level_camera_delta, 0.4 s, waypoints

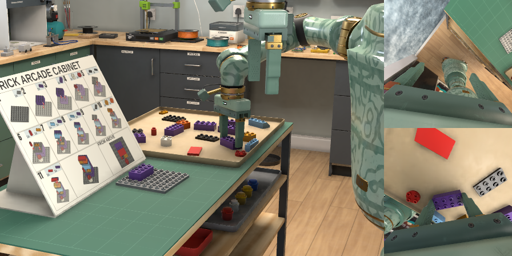R 114 476 1706, 0 100 0, -52 1 85, 62. L 122 193 1072, 0 100 0, -15 0 99, 110. Base. Camera 499, 0 25 97, 100 -1 0

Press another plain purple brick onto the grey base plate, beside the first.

R499469501500500500490 L500500500 B500500500
